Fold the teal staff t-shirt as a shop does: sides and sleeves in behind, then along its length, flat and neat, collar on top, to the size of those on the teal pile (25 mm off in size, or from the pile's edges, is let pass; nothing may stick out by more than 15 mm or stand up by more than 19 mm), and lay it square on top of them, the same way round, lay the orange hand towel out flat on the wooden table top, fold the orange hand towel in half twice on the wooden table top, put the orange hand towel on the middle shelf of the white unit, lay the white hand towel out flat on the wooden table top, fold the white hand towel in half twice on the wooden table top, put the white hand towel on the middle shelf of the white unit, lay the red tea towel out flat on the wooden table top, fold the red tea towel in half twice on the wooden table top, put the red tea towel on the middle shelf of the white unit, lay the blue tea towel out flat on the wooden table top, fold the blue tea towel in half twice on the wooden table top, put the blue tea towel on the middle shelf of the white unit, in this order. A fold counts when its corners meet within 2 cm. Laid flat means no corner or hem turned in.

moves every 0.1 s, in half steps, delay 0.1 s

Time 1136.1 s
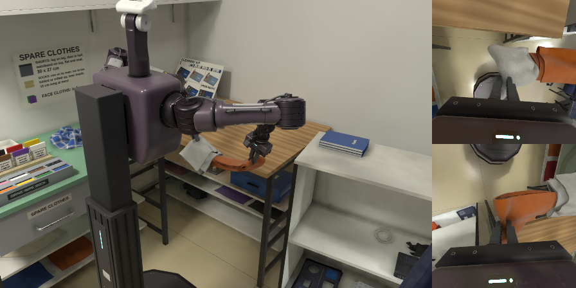C525 R549686593485594529425470559009e564594500 L487686643532594488569468435010e397592659

L501492486 B494463496
B492455495
B491448495
B491444495
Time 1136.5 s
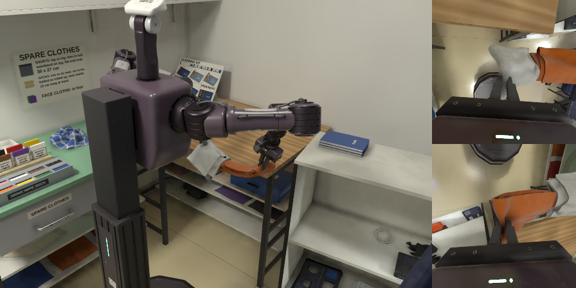C525 R563685574486594530426469560009e576594482 L502685625532594489568469433010e411592644

B491441494
B491440493
B491439494
B491440494
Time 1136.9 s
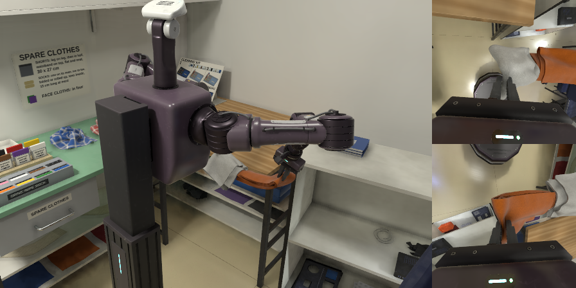C525 R579685554486594530427469561009e592594460 L518685606532594489567469432010e430592624

B491443494
B492448494
B493454495
B494462496
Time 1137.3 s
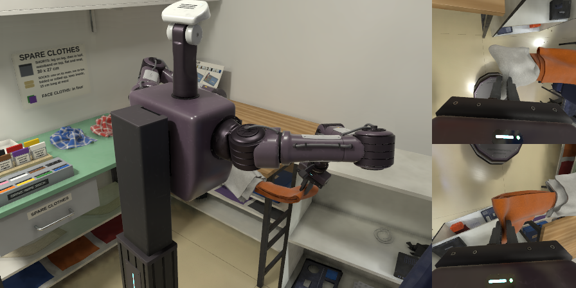C525 R596685532486594531428469563009e606594439 L536685585531594488566470431010e447592606

B495470497
B497479498
B498488499
hold
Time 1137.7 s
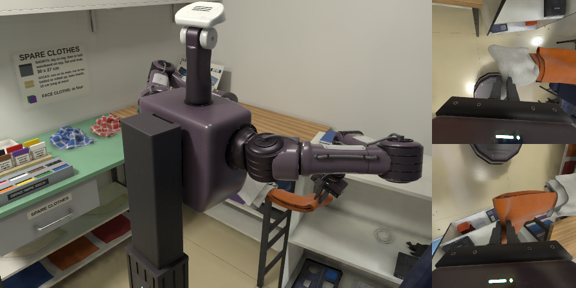C525 R603685521487594531429469563009e612594430 L544685575531594488565470430010e453592598

hold
hold
hold
hold
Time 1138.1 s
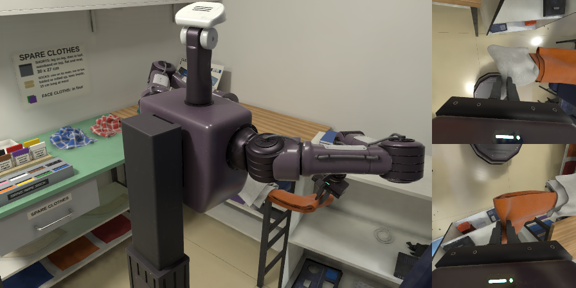C525 R603685522487594531429470563009e611594430 L543685575532594488565469431010e453592598

hold
hold
R497498500
R497502500 L497502500
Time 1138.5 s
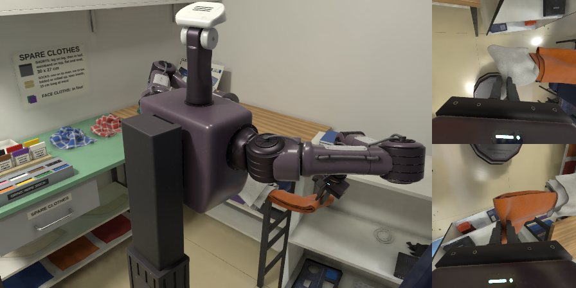C525 R603685521487594531429469563009e611594429 L543685575531594488565469430010e453592598

R497510500e502512506 L497510500e503512500
R499522499e501526504 L497522500e503526500
R500534497e501536504 L499534499e503536500
R499542499e501540504 L499544499e506542500
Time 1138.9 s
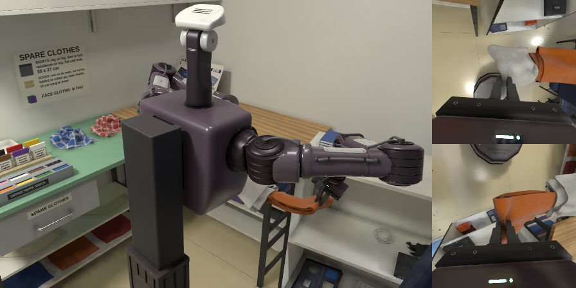C525 R603691521487594531429469563009e612599430 L543690575531594488565469430010e453597598

R499550499e501546507 L497552500e506548500
R499550499e502548506 L497548500e503546500
R499542499e501544504 L499540499e503544500
R499540499e501544504 L499540499e503544500
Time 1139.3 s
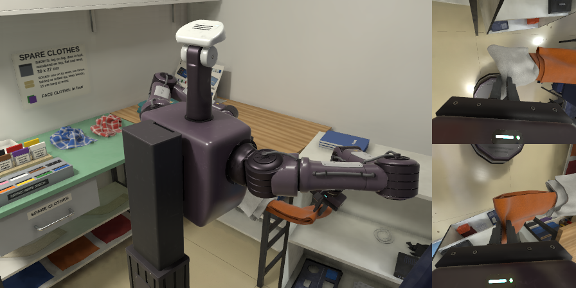C525 R603702522487594531429469563009e612609430 L544701575532594488565469430010e454607598

R497540497e501544504 L497542500e503546500
R499540499e501544504 L497542500e503544500
R499540499e501542504 L499540499e503542500
R499544499e501544504 L499542499e506544500
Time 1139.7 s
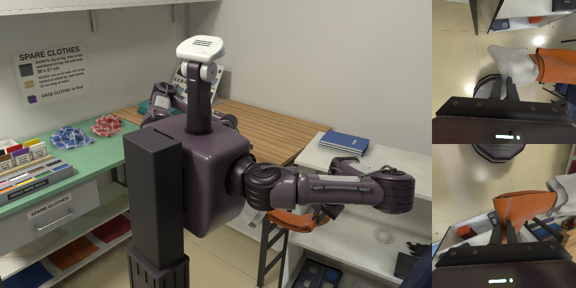C525 R603711521487594531429469563009e612619430 L543711575531594488565469431010e454617598

R499540499e501544504 L499540499e504542502
R499532499e501536504 L499532499e503534500
R499532499e501534504 L497532500e503534500
R499530499e501534504 L497532500e503534500
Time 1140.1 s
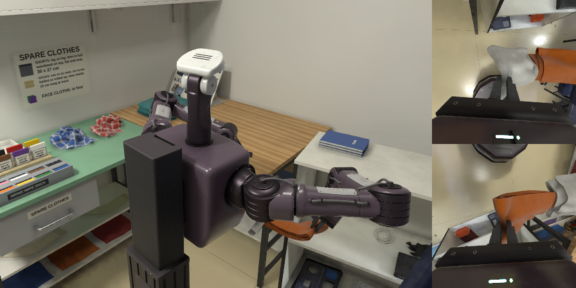C525 R603719521487594531429469563009e612627430 L544718575532594488565469430010e454626598

R499532499e501534504 L497532500e503534500
R499534499e501534504 L499532499e503534500
R499534499e501536504 L499532499e503536500
R499526499e500534503 L499528499e503534500
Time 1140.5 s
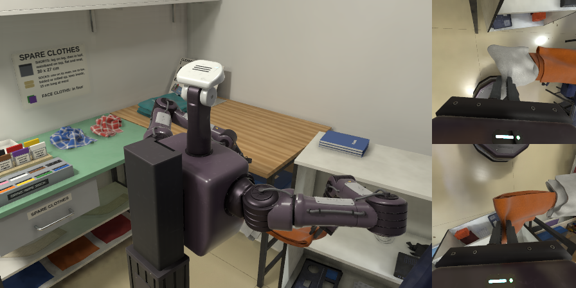C525 R603726521487594531429469563009e612635430 L543726575532594488565469430010e454633598

R499516499e499526501 L497518500e500526500
hold
hold
hold
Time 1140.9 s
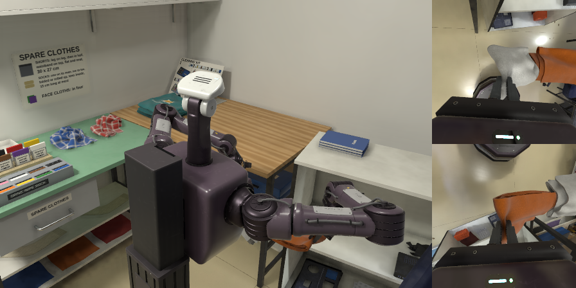C525 R603729521487594531429469563009e611638430 L543729575532594488565469430010e453636598

hold
hold
hold
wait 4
R509508498501500499500 L506506498501498499500
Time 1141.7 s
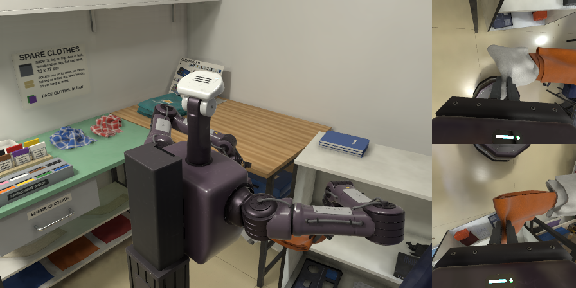C525 R603730521487594531429469563009e611638430 L543730575532594488565469431010e453636598

R520518498503498497500 L516516497504498499500
R531528499504498496500 L527528495506498498500
R538534501505498493500 L533534492509496495500
R543536500506496492500 L535538491509494495500
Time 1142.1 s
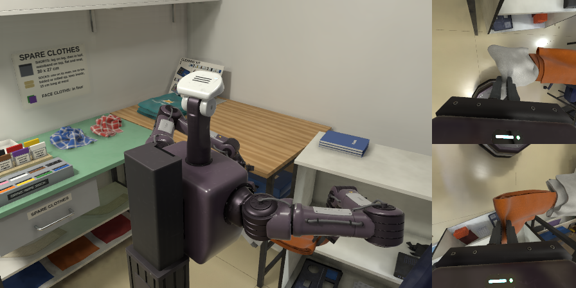C525 R611737522490594533426470561009e612641430 L550736574534594494566471431010e460639598

R543536500507496493500 L535536491509494495500
R543536500507496493500 L534536494509494495500
R541536501508496491500 L534536494509496495500
R541536501508496491500 L534538494509496495500
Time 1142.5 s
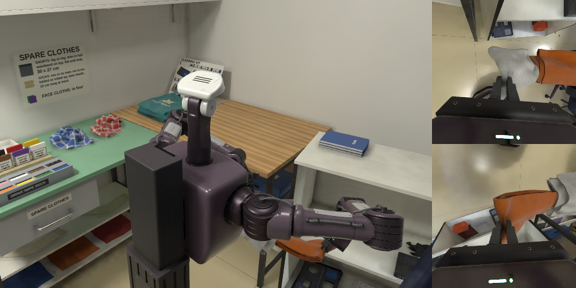C525 R620745522494592538423471557009e612644430 L558745572537593500568473432010e470644598

R543536500506496492500 L534538494509494495500
R543538500506496492500 L535536491509494495500
R543536500506496492500 L533536492509494495500e548522487
R541536501507496493500 L534536494509496495500
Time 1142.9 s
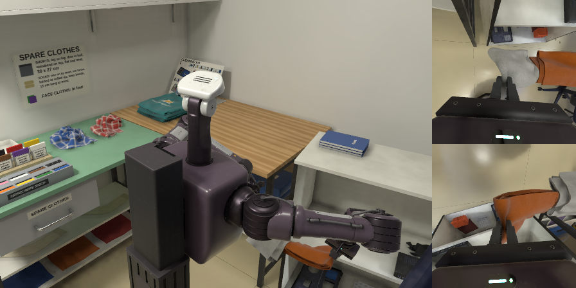C525 R629753522497591542420472554009e612648432 L565753571540591507570475433010e480650596

R541536501507496493500 L534536494509496495500
R540536500506494492500 L533538492509494495500
R541534501508494491500 L533538492509494495500
R541536501508496491500 L534536494509494495500
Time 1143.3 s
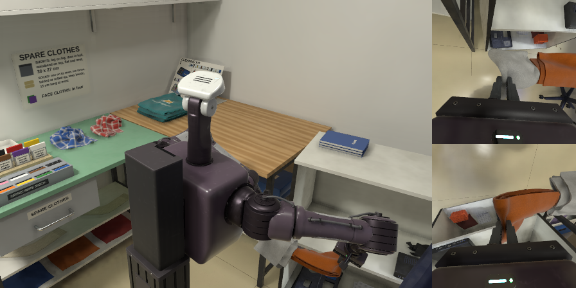C525 R639762523500588547417474549009e612653436 L575762569543589515572477434010e489656591

R543536500506496492500 L534536494509494495500
R541534501506496492500 L534536494509496495500
R541534501506496492500 L533536495509496495500
R541536501506496492500 L533536492509494495500
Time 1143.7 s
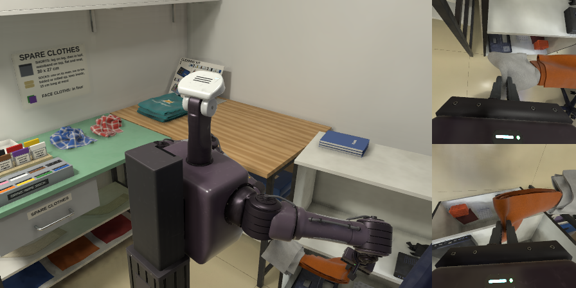C525 R649771523503586551414476545009e612659441 L583771567545586522573478436010e498664585

R541536501506496492500 L533536492509494495500
R541536501506496492500 L534536494509494495500
R540532500506496492500 L533534495507494496500
R533526501506496492500 L524528494507496496500
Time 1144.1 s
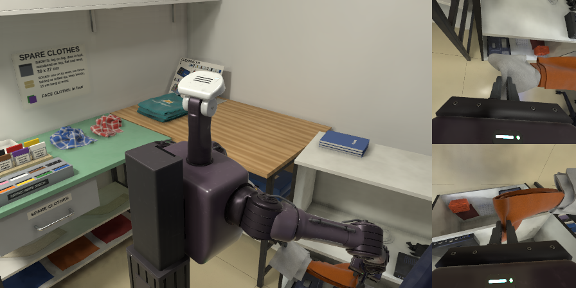C525 R658779523506583555412478542009e610668447 L591779566547583529575479438010e505672577

R523518501 L517520495
R510506499502498496500 L507508499503498497500
R501498499
hold
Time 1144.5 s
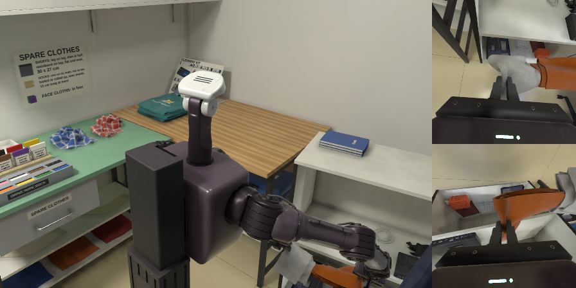C525 R661781523507582556411479541009e609672450 L593781566548582531576479438010e507674573

hold
hold
hold
hold
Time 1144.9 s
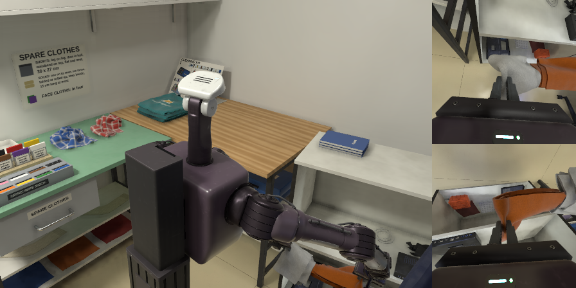C525 R661782523507582556411479541009e608672450 L592781566548582531576479438010e507674574

R499496501 L499496501
hold
hold
hold
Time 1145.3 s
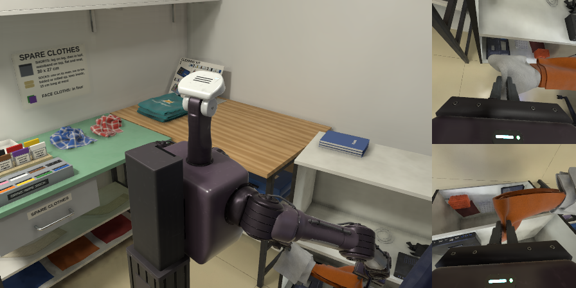C525 R661781524507582556411479541009e608672450 L593781566548582531576479438010e507674574

hold
hold
hold
hold
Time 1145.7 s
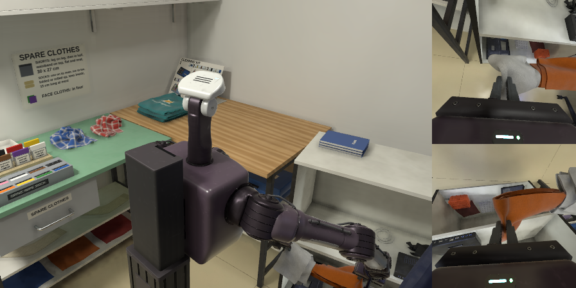C525 R661781524507582556411479541009e608672450 L593781566548582531576479438010e507674574

hold
hold
hold
hold
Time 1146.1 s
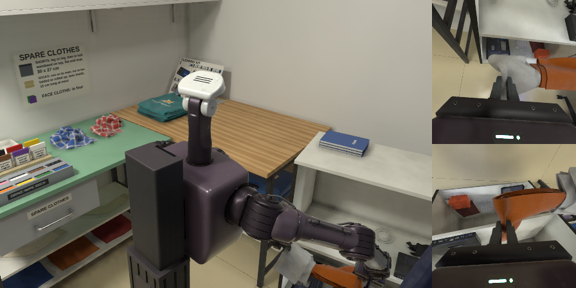C525 R661781524507582556411479541009e608672450 L593781566548582531576479438010e507674574

B504500500
B511500500
B519500501
R499500501 B526499501
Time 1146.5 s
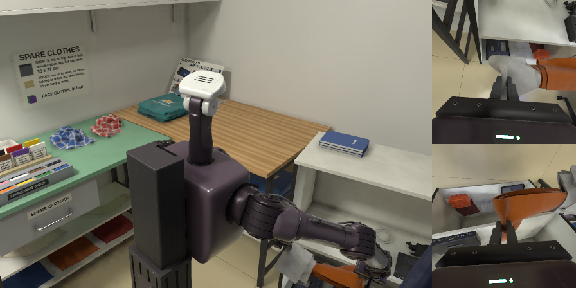C525 R665781528507582556411480541009e611672454 L596781570548582531576479438010e510674577

B533499501
B538499501
B542499501
B546499501
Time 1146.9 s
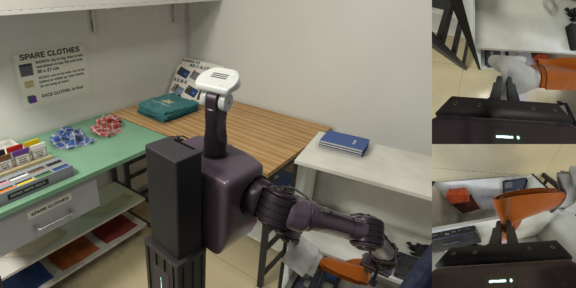C525 R677781540506582556411479540009e623672465 L609781582548582531576479438010e521674588

B549499501
B549499501
B549499501
B547499501
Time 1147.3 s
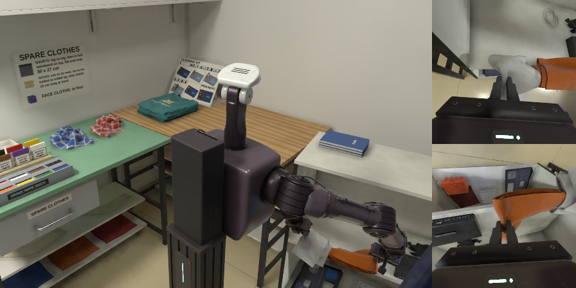C525 R691782554506582556411479540009e639672480 L622781596547582531576480438010e537674603

B544499501
B540499501
B535499501
B530499500
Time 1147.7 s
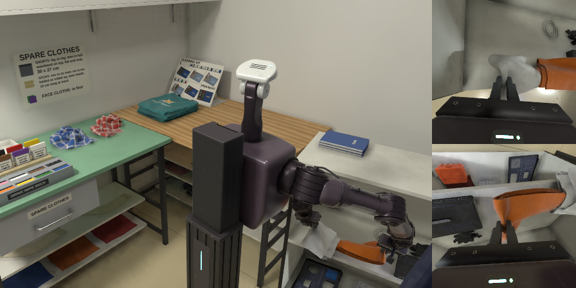C525 R704782567506582556411479540009e652671493 L635781609547582531576479439010e549674616

B523500500
B515500500
B507500501
hold
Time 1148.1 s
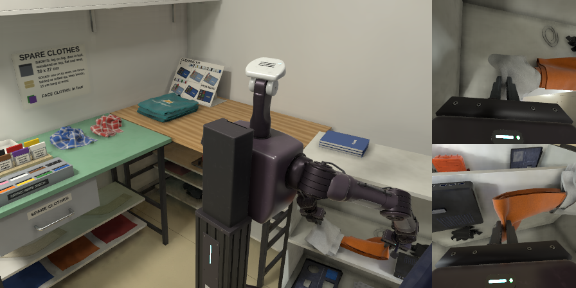C525 R709781573506582556411479540009e657671498 L640781614547582532576479439010e554674621

hold
hold
hold
hold
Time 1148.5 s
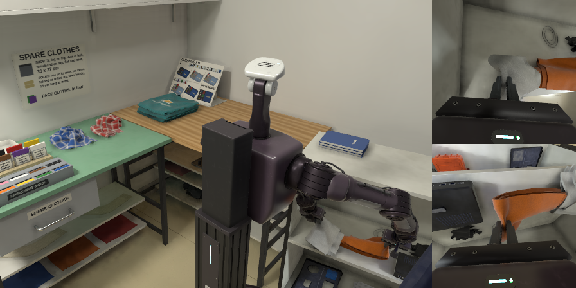C525 R708781573506582556411479540009e657672498 L640781614547582532576479439010e554674621

hold
hold
R497496500
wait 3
R499502501 L500502503
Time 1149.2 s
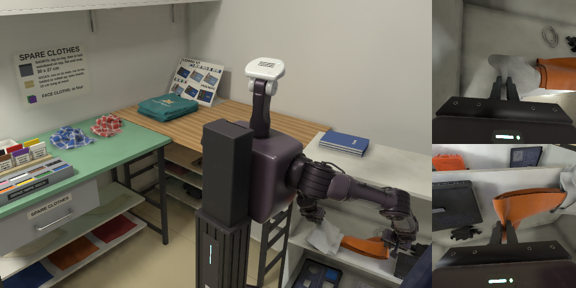C525 R708781573506582556411480540009e657672498 L640781614547582532576479439010e554674621

R497508503500500497500 L501508504503500500500
R497514505500502494500 L502516506504498502500
R497516508502502493500 L505520506504498502500
R497518508502502493500 L504522507506498500500
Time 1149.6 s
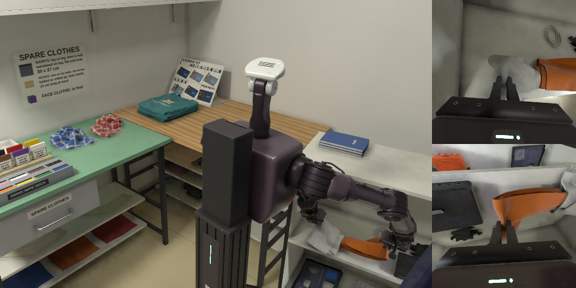C525 R708785574509582557411482541009e656675500 L641785615546582534577481439010e556677618

R498520510502504493500 L505520509506498500500
R498518510502504493500 L505522509504498502500
R497518508500502494500 L505520506504498502500
R498514507500502494500 L503516503506498500500
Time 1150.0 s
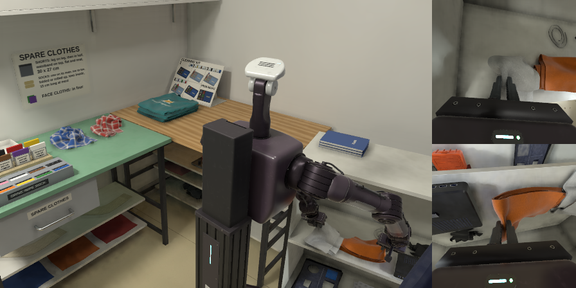C525 R708790576513581557411485543009e653679503 L643790617545581537578484439010e558681612

R497510505 L503508503
L500504503
R497498500
hold
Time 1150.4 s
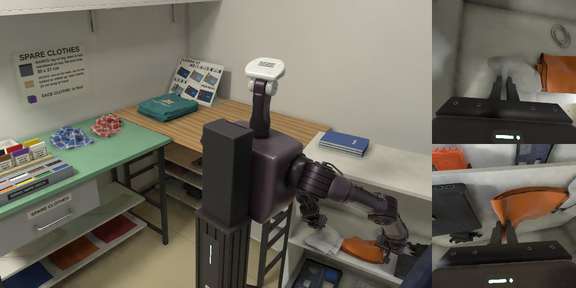C525 R708792577515581557411486543009e652681505 L644792617545581539578485439010e558683610

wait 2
R497500500 L497500500
R497510500e495520507 L497512500e503516495
R497526500e497534505 L497528500e503532495
R499540499e495546507 L497540500e503544495
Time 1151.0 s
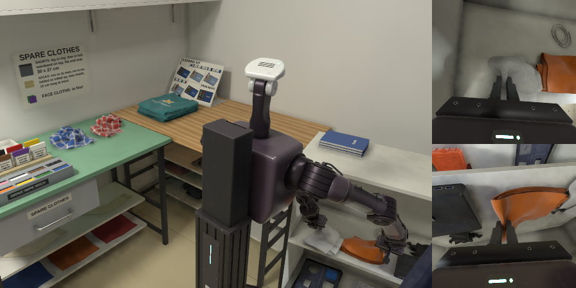C525 R708794577515581557411486543009e651685505 L643794617545581539578485439010e559686610

R500540500e495548507 L500540500e503546495
R497532500e499540501 L499534499e501540499
R497516500e499526501 L497518500e501526499
hold
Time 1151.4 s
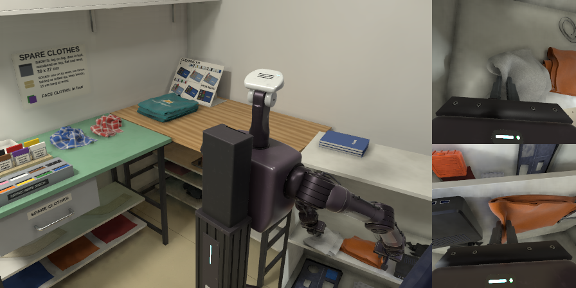C525 R708803577515581557411486543009e652693504 L643803617545580539578485439010e559694610

hold
L497500500
hold
hold
